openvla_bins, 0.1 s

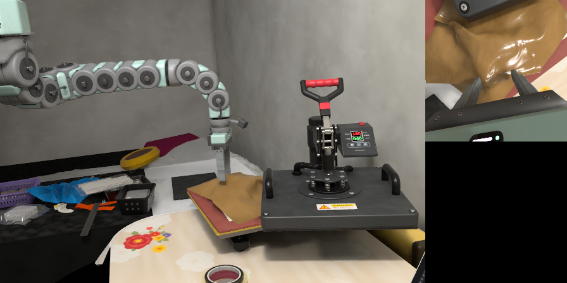R 40 107 1458, 8 97 23, -22 25 -94, 70. Base. Camera 1382, -8 -97 -24

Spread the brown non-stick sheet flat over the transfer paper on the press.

130 125 123 125 131 131 161 128 128 128
